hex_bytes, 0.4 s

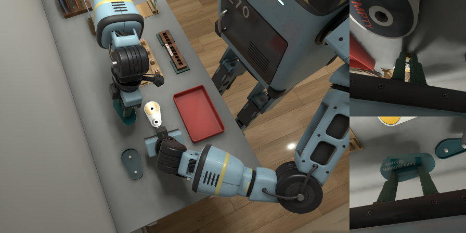R -153 727 348, -24 96 -11, 40 -1 -92, 41. L -48 837 303, -20 77 60, -95 -1 -30, 10. Base. Camera 856, 0 92 40, 100 0 0

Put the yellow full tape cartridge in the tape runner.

800800800800800800B817C38057A4800800800FF5800800800
